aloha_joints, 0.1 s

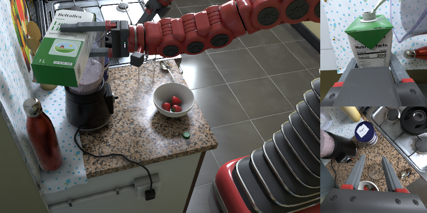R joints -9 14 29 23 46 -34 -127, 705 -315 235, 49 -12 -86, -68 -67 -29, 42. L joints -15 35 -2 -12 17 11 -100, 942 -58 409, 98 -18 -1, -2 -5 -100, 59. Torso joints 850. Camera 948 553 846, -25 -62 -74, -95 30 7
[-0.266, 0.605, -0.037, -0.207, 0.291, 0.198, -1.746, 0.74, -0.160, 0.237, 0.506, 0.395, 0.807, -0.596, -2.210, 0.53, 0.850]

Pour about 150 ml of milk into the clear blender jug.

[-0.260, 0.607, -0.043, -0.209, 0.297, 0.200, -1.714, 0.61, -0.158, 0.237, 0.506, 0.396, 0.809, -0.597, -2.208, 0.53, 0.850]
